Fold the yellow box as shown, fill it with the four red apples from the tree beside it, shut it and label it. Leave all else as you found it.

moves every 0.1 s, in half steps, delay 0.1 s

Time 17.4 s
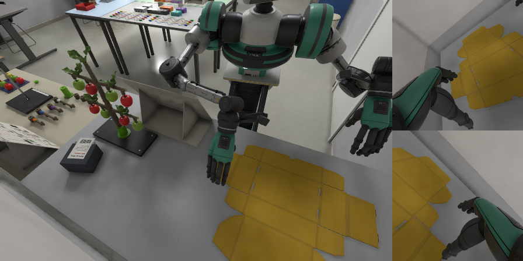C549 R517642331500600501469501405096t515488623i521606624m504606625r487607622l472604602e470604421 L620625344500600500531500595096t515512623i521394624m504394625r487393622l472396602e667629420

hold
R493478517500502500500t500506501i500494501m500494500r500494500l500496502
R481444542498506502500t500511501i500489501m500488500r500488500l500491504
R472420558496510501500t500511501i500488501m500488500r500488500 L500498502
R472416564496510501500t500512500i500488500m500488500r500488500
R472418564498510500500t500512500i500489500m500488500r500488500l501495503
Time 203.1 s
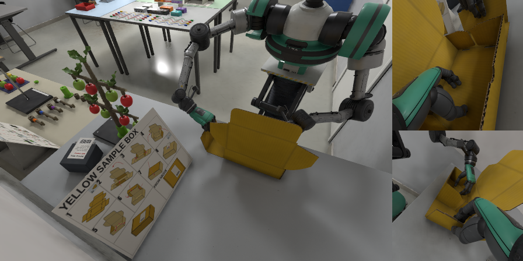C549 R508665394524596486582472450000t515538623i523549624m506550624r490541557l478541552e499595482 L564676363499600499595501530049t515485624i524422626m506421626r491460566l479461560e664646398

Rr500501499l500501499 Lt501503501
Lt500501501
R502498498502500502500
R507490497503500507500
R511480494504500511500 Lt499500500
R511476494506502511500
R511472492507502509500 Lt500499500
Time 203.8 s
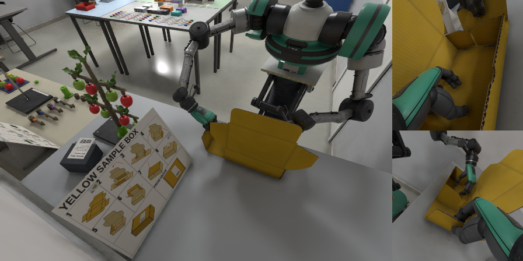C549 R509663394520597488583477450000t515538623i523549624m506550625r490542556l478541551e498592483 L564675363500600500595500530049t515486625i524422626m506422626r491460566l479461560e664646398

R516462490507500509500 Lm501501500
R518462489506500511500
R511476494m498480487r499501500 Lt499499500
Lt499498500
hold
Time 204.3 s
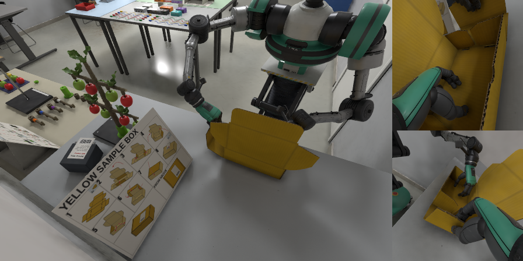C549 R513656392511599493585487448000t515538623i523549625m506550625r490542556l478541551e498586482 L564675363499600499595501530048t515486625i524423626m507422625r491460566l479461560e664646398

hold
Lt499497500
Lt499497499
R500496500
R502494502 Lt499497499
Li499499500m499500500
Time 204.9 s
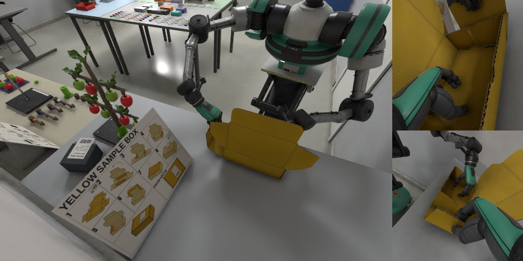C549 R513656392512599493585486448000t515538623i523549625m506550625r489543556l478541551e498586482 L564675363499600499595501530046t515484624i524423625m507423625r491460566l479461560e664646398

hold
hold
Lm500499500
R504492499502500502500
R520476491505500509500 Lt501500501i500499500
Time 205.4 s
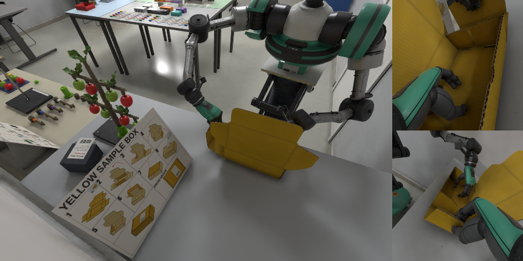C549 R513655392511599493585487448000t515538623i523549625m506550625r489543556l478541551e498585483 L564675364499600499596501530045t514483624i523423625m506423625r491460566l479461560e664646398

R533462481508500513500 Lt501501501
R542460476510500516500t505537479m498480486
R547464473510500516500
R549470471510500516500 Lt501502500
R551476472508500515500
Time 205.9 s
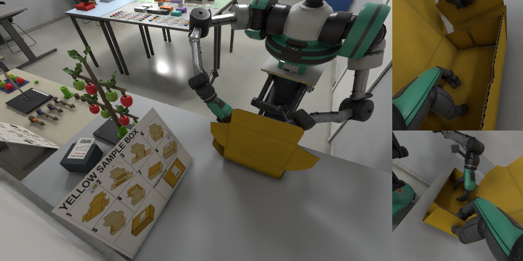C549 R524646387498600502586503448000t515538623i523549625m506550625r489543556l478541551e500576475 L564675363499600499596501530045t514483624i524423625m506422625r491460566l479461560e664646398

R553482472508500513500 Li500498500
R549488473506500511500 Lt502502500
R529494484
R509496495t505536480i494480489m498479486 Lt502503501i500498501
hold
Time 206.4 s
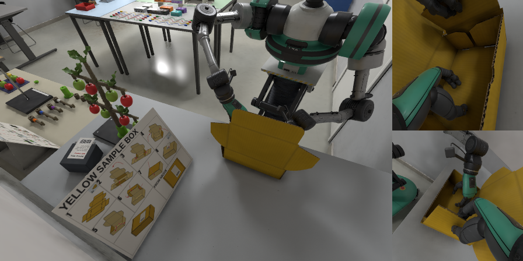C549 R533644382490599507585512449000t515539623i523549625m506551625r489543556l478541551e504571468 L564675363499600499596501530046t515483624i524423625m506422625r491460566l479461560e664646398

hold
hold
R500500498t503525489i496487493m499485491
Rt501506498i499497499m500496498
Rt500499500i500501500m500501500 Lt501503500i500497500
Rt500499500i500502500m500501500
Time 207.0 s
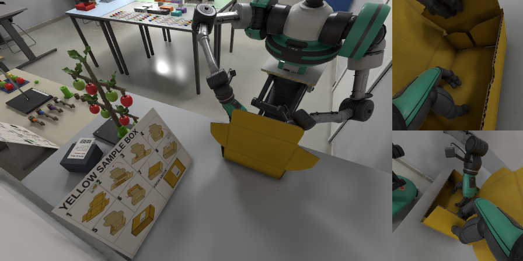C549 R533644382490599506585512449000t515538623i525550625m506551625r489543556l478541551e504571468 L564675363499600499596501530046t515484625i524423626m506422625r491460566l479461560e664646398

Rt500499499i500502499m500502499
Rt500499499i500502499m500502499 Lt500503500i499500500
Rt500494500i500509500m500510500r500499502l500499501 Li500502500
Rt500487501i500516501m500514500r500500504l500499504
Rt500482501i501519501m500518500r500499504l500499503
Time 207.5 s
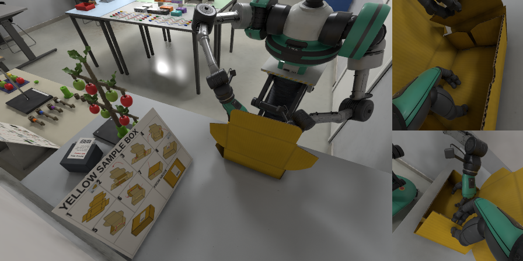C549 R533644382490599506585512449011t515532623i525557624m506558625r490542557l478541552e504571468 L564675363500600499595500530047t516484624i523421626m506422625r491460566l479461560e664646398

Rt500482501i499519501m500518500r500498506l501499505
Rt500483500i499518500m500518500r500498505l501500503 Li500501500
Rt500486500i499516500m500516500r500499504
Rl500500502 Lt499502500
Rt500495500r500500502
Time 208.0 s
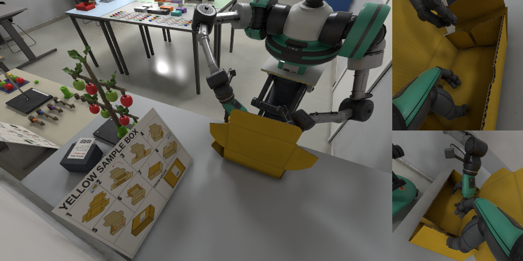C549 R533644382490599506585512449064t515506624i524585626m506585625r490540564l478540557e504571468 L564675363500600499595500530047t516484624i524422626m506422625r491460566l479461560e664646398

hold
Rl501500501
hold
Rl501499501 Li500501500
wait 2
R502492500
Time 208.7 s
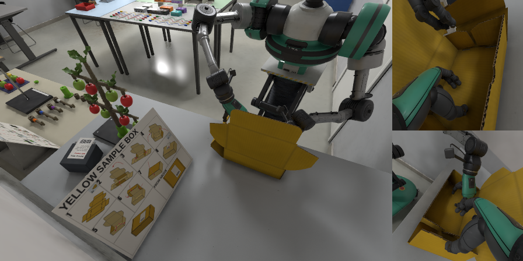C549 R533644382490599506585512449071t515503624i524588625m506588625r490540566l479539560e504571468 L564675363500600499595501530047t515484624i524422626m506422625r491460566l479461560e664646398

R504468499495500491500
R500448500490502484500t500501500
R486450510488508484500t500502500 Lt499502500i500501499
R470462524488516484500t500503500e478494559
R449476540490524484500
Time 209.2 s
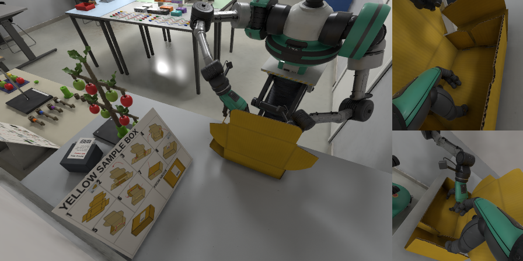C549 R531634383500600500583500445069t515504624i524588625m506588625r490540566l479539560e501571474 L564676363500600500595501530046t515484624i524423625m506422625r491460566l479461560e664646398

R435490552490528486500 Li500499500
R428496559490530488500 Li500499501
R427504561492532489500 Lm500501500
R427518561491532491500
R429532564491530493500
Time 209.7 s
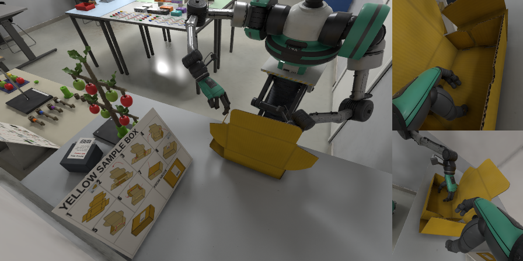C549 R514633398510599488564485425068t515505624i524588625m506588625r490540566l479539560e496573498 L564676363500600499595501530047t515484624i524422625m506422625r491460566l479461560e664647398

R427538565489530492500
R436534559491526493500
R464518533497514495500
R491506509
R500500498
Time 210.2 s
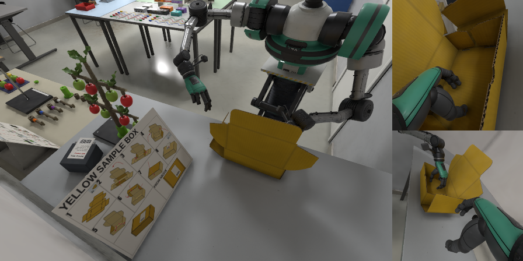C549 R500640411512597479547476415068t515505624i524588625m506588625r490540566l479539560e498580518 L564676363499600499595501530047t515484624i524422625m506423625r491460566l479461560e664647398

hold
R502506498498500500500 Lt499501501
R511532494496502499500
R520554489492502497500
R525564486493500495500
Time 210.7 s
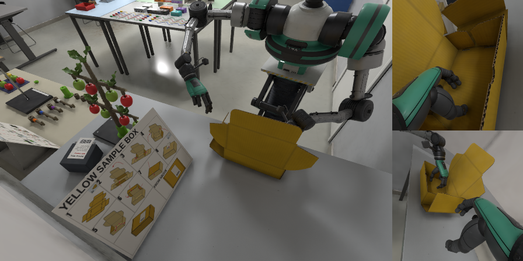C549 R501644410512597477546474415068t515505624i524588625m506588625r490540566l479539560e498581518 L564675363500600499595501530046t515484625i524422626m506423625r491460566l479461560e664647398

R525564486491500494500 Lt499502500
R526564488490502496500
R529560486490502496500
R538542480491498494500 Lt499502500
R545524473489494494500
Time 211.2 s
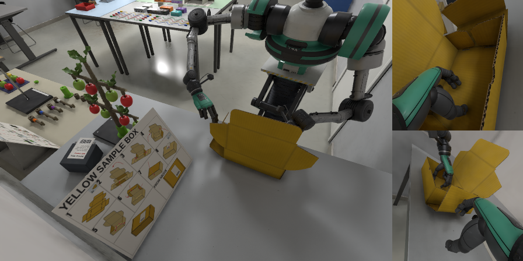C549 R508661406517594470544465417068t515505624i524588625m506588625r490540566l479539560e497588514 L564675363500600500595500530046t515484625i524422626m506423625r491460566l479461560e664647398

R540502468485484492500
R534488465485474490500
R533486461485468490500 Lt500502500
R533488459487468490500i500502500e502520439
R533492459489468490500i500502500e503518432
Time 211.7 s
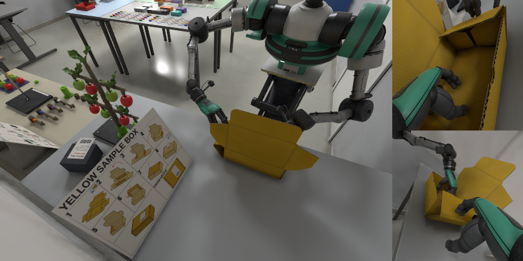C549 R519659395533587462557450435068t515505624i524588625m506588625r490540566l479539560e497596502 L564675363500600500595500530047t515484624i524423626m506423625r491460566l479461560e664646398

R535494459491468491500
R541496456493470491500
R546494453493472491500i500499500
R550500451497472495500
R548508455502474502500 Li500500499
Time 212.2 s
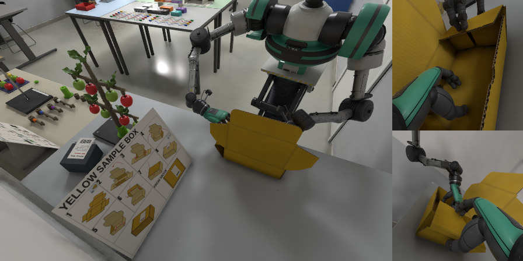C549 R530658385549581467567441454068t515505624i524589625m506588625r490540566l479539560e499601486 L564675363500600499595500530047t515485624i524423626m506423625r491460566l479461560e664646398

R534516467508482515500 Lt500501500
R519522481514490527500
R509524491517496531500 Lt500501500i500500501
R507522495514500529500t500503501
R503512496508500515500 Lm500499500
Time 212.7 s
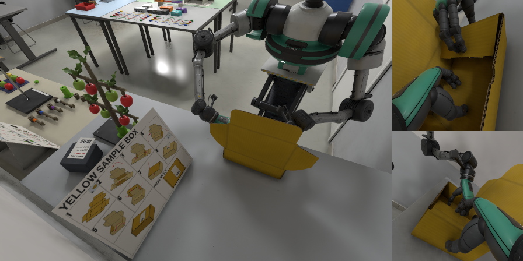C549 R536663379536591482581460458069t515505624i524588625m506589625r490540566l479539560e503598471 L564676363500600499595500530047t515484624i524422625m506423625r491460566l479461560e664646398

hold
Rt500501500
R500504500500500500500t500504500i500498500m500498500
Rt500509500i500495500m500495500r500500498l500501498
Rt500507500i500496500m500496500r500500497
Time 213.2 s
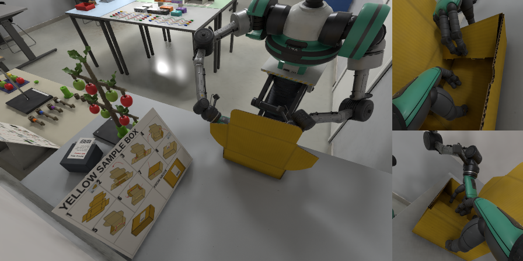C549 R536664379532594484583465458067t515506625i524588625m506588625r490540565l479539560e503596470 L564675363499600499595501530047t515484624i524423626m506422625r491460566l479461560e664646398

Rt500507500m500497500l501500497 Li500499499
R500502500r500500497l501500498
Rt500506500r500500497l500500498
Rt500504500i500501500m500501500l500500498
Rt500508500i500498500m500498500r500501499l500501499 Li500500501
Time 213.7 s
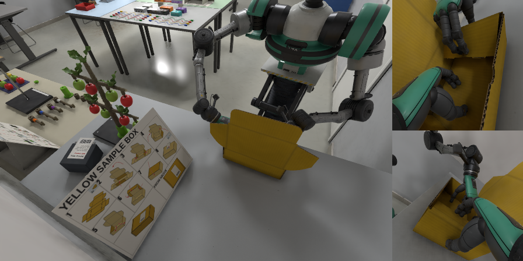C549 R536664379531594484583465457063t515507625i524585625m506585625r490541561l479540556e503596470 L564676363500600499595500530047t515484624i524422625m506422625r491460566l479461560e664646398

R500502500 Lt501500501
R498502502t500511500i500495500m500496500r500500501l500500501 Lm500501500
R498504502m500496500 Li500501500
R498504502t500511500i500496500m500496500
R498504502500502500500t500513499i500496500m500496499
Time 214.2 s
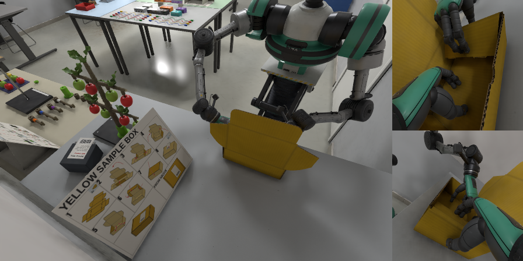C549 R535664379531594484583465458058t515509625i524582625m506582625r490541561l478540556e503596470 L564675363500600499595500530046t515484625i524422626m506423625r491460566l479461560e664646398

R498504502502502500500t500514499i499496500m500496499
R498504502504500503500t500515498i499495499m500495499l501500500
R498504502503500505500t501517498i499494499m500494499 Lt501501500
R496504501503500505500t501518497i500493499m500493499
R495502503504502503500t501519497i500493499m500493499
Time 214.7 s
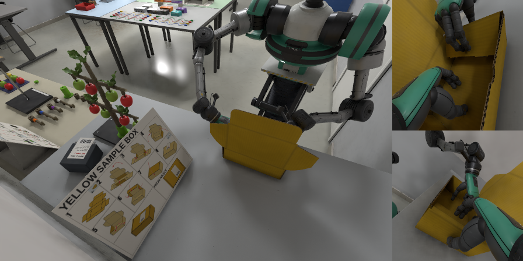C549 R534665380527595486585469457050t515513624i523578625m506578624r490542561l479540556e503595470 L564675363500600500595500530046t515484625i524423625m506423625r491460566l479461560e664646398

R493502503504502503500t501521497i500493500m500493499l500500499
R493504503503502505500t501522497i500493500m500492499r500499499 Lt500502499
R493504503503502507500t501523496i500492500m500492499
R493504503505502509500t501524495i499491499m500491499
R493504503507502509500t501526494i499490498m500491498r500499499
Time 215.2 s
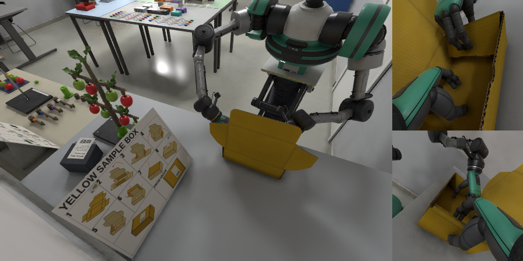C549 R534665380521597489587476456040t515517624i524572625m506572624r490543561l478540555e503592470 L564676363499600500595501530047t515484624i524422625m506423625r491460566l479461560e664646398

R494502501507502507500t501527493i499490498m500491498r500499499
R491502503505502507500t502528493i499491498m500491498l501501499 Lt499501501
R494502501505502509500t502529492i499492498m500492498
R494502501507502509500t502530491i499492498m500492498
R496502499507502507500t502531490i500491498m500492498l500500499
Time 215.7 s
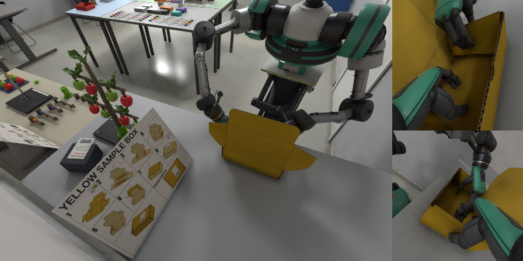C549 R533666381509599495589489455026t515523624i523564624m506564623r490544560l479541554e503587467 L564675363499600499595501530045t516483624i524422625m506423625r491460566l479461560e664646398

R496500499505502507500t502531489r500499499
R496500499505504507500t502531489 Lt499504501
R496500499505504507500t502531488m499496498
R496500499505502507500t502531488i499495498m499496498
R498500498505502509500t503535486i499490497m499491497 Lt499505500
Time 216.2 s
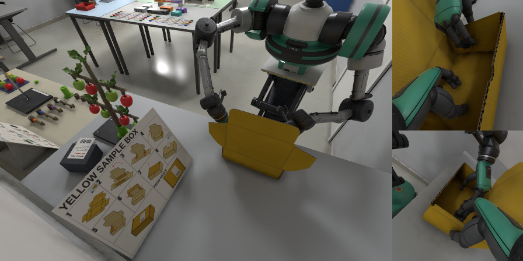C549 R532667381500600500589500455017t515528624i523560623m506560622r489545559l478541553e504584465 L564675363500600500595500530044t515482625i524423625m506423625r491460566l479461560e664646398

R500500498505504509500t503535486
R501500496507504507500t503535485i499491498r500498500l500501499 Lt499506500
R501500496507502507500t503536484m500496499
R503500496505502509500t503536483
R503500496505504507500t503535482i499493497m500495498
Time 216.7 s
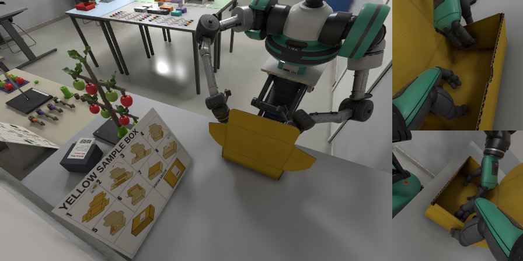C549 R532667381487599506588514455007t515533623i523555623m506555622r489545559l478541552e507579460 L564675363500600499595500530047t514485624i524423625m506423625r491460566l479461560e664646398

Rt503535482i498492497m500494497
R502498498500502498500t504535481r500499499l500500499
Rt504536481i498492497m500493497
Rt504537480i499491496 Lt501502500i500499500
Rt504537479 Lt502501500
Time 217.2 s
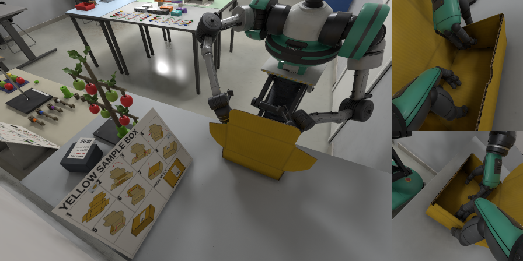C549 R532667381485599508588517455005t515534623i522555623m506555622r489546559l478541552e508578459 L564675363500600499595500530048t514486624i524423625m506423625r491460566l479461560e664646398

Rt504538479i499490496m499493496
R502500498500502500500i499491496e502494498
R502500498502504502500e505490495 Lt503500500
R502500500502504502500m500493497e505490493
R502502500502504502500e503496496
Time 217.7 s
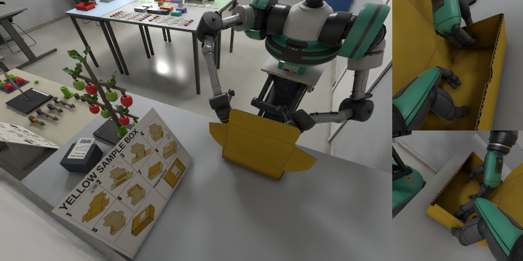C549 R532667381482598509587520455004t515535623i523554623m505554621r489546559l478541552e509576457 L564676363500600499596500530048t514486624i524422625m506423625r491460566l479461560e664646398

R502502500502504502500e503496496 Lt503499500
R502502500502504502500
Lt503499501
Lt503498501
hold
hold
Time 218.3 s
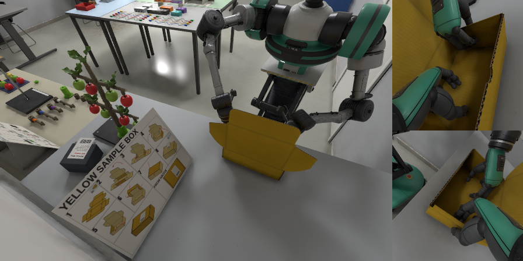C549 R531668382480597511586523454004t515535623i523554622m506554622r489545559l478541552e510574456 L564675363500600499596500530048t515485625i524422625m506423625r491460566l479461560e664646398

R499500504494500487500 Lt503498500
R497500506488500476500
R493500505486502471500t504537479i498492497 Lt503498500
R491500505485504469500i498493497m500496498r500499499
R491502505485504467500i498494497r500499499
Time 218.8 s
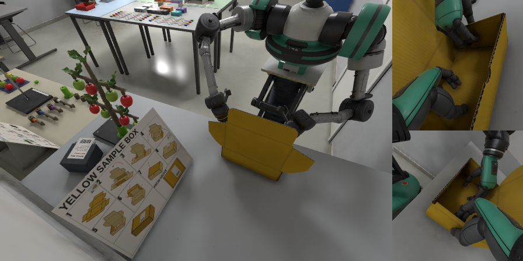C549 R532667382495600502588505454005t515532623i522553622m506552621r489547560l478541552e505581463 L564675363500600499595500530044t515481624i524422625m506423625r491460566l479461560e664646398

R491504505485504467500m500499499r500499499
R491506505485504467500r500498499 Lt503504500
R491510505487504468500r500498499
R491512503492506476500t503542478i500495498m500499500 Lt502506500
R491512503 Lt502507501
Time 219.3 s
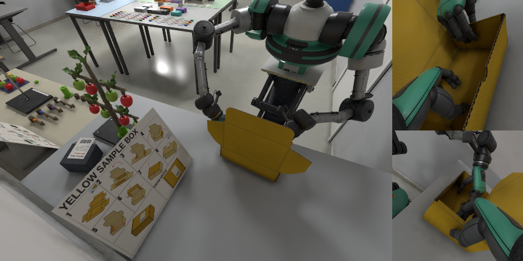C549 R532666382514599491588484456008t515529624i522552622m506551621r489549563l478541552e503588469 L564675363500600499595501530043t515480624i524422625m506423625r491460566l479461560e664646398

Rt503544476
Ri499496498 Lt502507501
R493512503502506490500 Lt502507501
R495510503505510497500 Lt501507501
R495506503508514503500 Lt501507501
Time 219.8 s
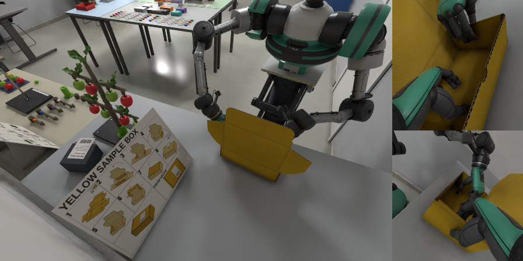C549 R531665382513599491588484455007t515530624i522552622m506552621r489549564l478541552e502589470 L564675363500600499595501530045t516483624i524422625m506423625r491460566l479461560e664646398

R497504504509516506500t503544476
R499500504509516506500 Lt500506500
R501502504511512508500t503543476
R500504500511508510500
R502504498509506509500 Li500501500
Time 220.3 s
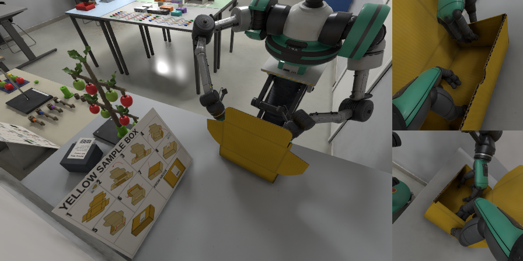C549 R531666383500600499585500447004t514533623i522552622m506552621r489549563l478541551e503582468 L564675363500600499595500530049t516486624i524422625m506423625r491460566l479461560e664646398

R502506498509504509500 Lt500503500
R502506498507502509500m500499500
R503504496507502507500 Lt500502500
R503504496507502507500t503539477m500498499 Lt500501500
R503504496505502509500m500497499
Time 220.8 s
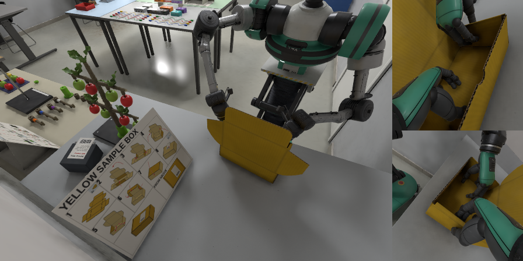C549 R531667383489599508583514447003t514535623i522554622m506554622r489547561l478541551e506576463 L564676363500600499595501530049t515487624i524422625m506423625r491460566l479461560e664646398

R503504496503502505500i500493498m500496498 Lt501499500
Rt503537478m499495498r501499499
Ri499492497 Lt501498501
Ri498493497
R502502498498500498500 Lt501497501
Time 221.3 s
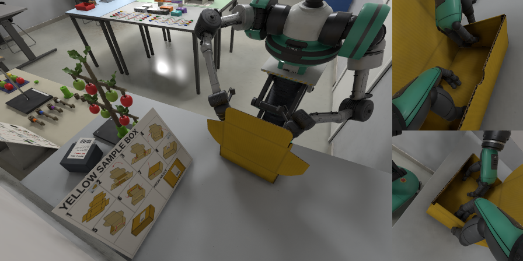C549 R531667383485598510582518446004t515536622i523555623m505555622r489547561l478541551e507575460 L564675363500600499595500530049t515487625i524423625m506423625r491460566l479461560e664646398

R502500500493502491500r500498499 Lt501497500
R499496504488506484500i499492497 Lt501497500
R499494506485506479500 Lt501497499
R497492504483506477500i500493497r500499499 Lt502498500
R495492503482506473500i499494497m500498499
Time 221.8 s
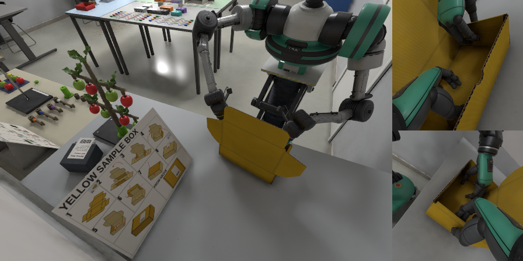C549 R531666384495600504583507444004t515534623i522554623m505553622r489547562l478541551e504577465 L564675363500600499595500530045t514482624i524423625m506423625r491460566l479461560e664646398

R495494503480504471500t503539477r500499499 Lt503501500
R493496503481504469500i499495498 Lt503503500
R493498503483504469500
R494504501487504478500m501500500 Lt503505501
R494508501492506487500t503542475i499496498 Li500499500
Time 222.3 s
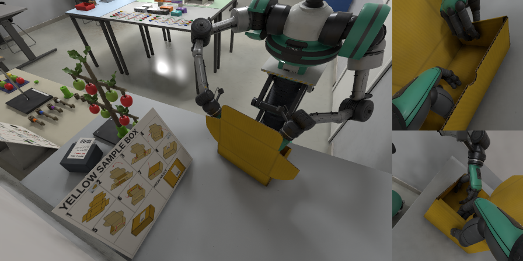C549 R531665384515598489582482445006t515532623i523553622m505552621r489550564l478541551e500587475 L564675363500600499596500530043t514481624i524423625m506423625r491460566l479461560e664646398

R494512501496506489500t502542476 Lt503506501
R494516499i499497499m499493495
Rt502541477 Lt502507500
Lt502508500
Rm500496497
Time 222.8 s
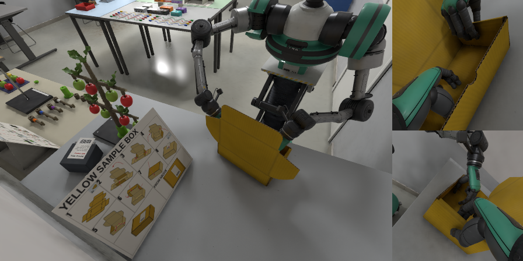C549 R531665384516598487581480445005t515531623i522553622m505550620r488550565l478541551e500589476 L564675363500600499596500530044t515481624i524422625m506423625r491460566l479461560e664646398

Ri500498499 Lt502508500
Rt499522491i500499500m500499500r500500501l501500500 Lt502509501
Rt497479500i499500500m499500500
Rt497476501i499500500r500499500
R496514501t498476501i500499500m500499499r500499499
Rt499489500
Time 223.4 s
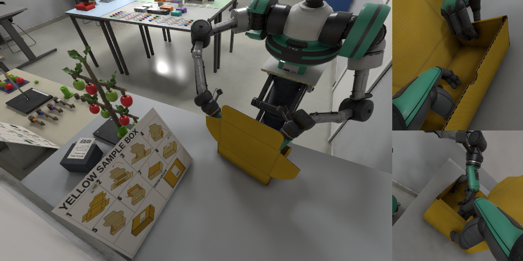C549 R531666384517597486580478445022t512514624i521553622m504550620r488551565l479541551e500590476 L564675363500600500595500530048t517486625i524422625m506423625r491460566l479461560e664646398

Rt500500499 Lt499505500
Rt500506500
Rt501507500 Lt498504500
Lt498503500
Lt497502500
